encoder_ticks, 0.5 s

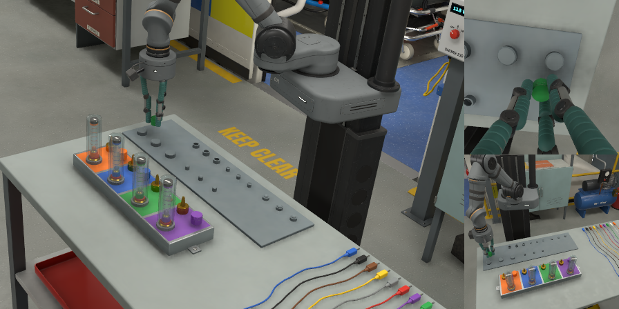R joints -9 43 33 124 -7 27 81, 471 -146 55, -1 0 -100, 86 -52 -1, 24. Torso joints 772. Base. Camera 1232 1496 990, -46 -74 -50, -87 48 9
1943,2535,2425,3455,1964,2359,2971,24,772,0,0,2048

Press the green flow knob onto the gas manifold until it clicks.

1810,2478,2400,3429,1955,2419,3139,17,772,0,0,2048
